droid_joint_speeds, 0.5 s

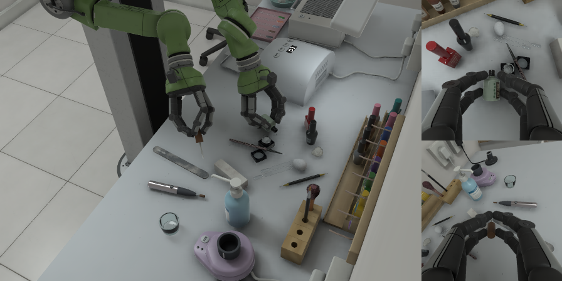R joints -5 -43 6 126 -24 -75 -162, 319 -336 858, 49 -59 -64, -86 -43 -26, 0, tips 19 -4 146, 18 9 146, -18 13 147, -18 -15 147. L joints -51 -12 50 48 148 68 -81, 442 -175 791, 45 -24 -86, -47 -88 0, 15, tips 19 17 145, 18 -14 144, -18 -22 146, -18 22 146. Torso joints 755. Camera 745 -928 1619, -37 56 -74, 88 47 -8

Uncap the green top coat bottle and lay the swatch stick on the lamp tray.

[0.00, 0.00, 0.00, 0.00, 0.00, 0.00, 0.00, 1.00, 0.000, 0.000, 0.000, 0.000, 0.000, 0.000, 0.000, 0.000, 0.000, 0.000, 0.000, 0.000, -0.15, -0.26, -0.21, 0.34, -0.43, -0.66, 0.77, 0.88, 0.000, 0.000, 0.000, 0.000, 0.000, 0.000, 0.000, 0.000, 0.000, 0.000, 0.000, 0.000, 0.000]
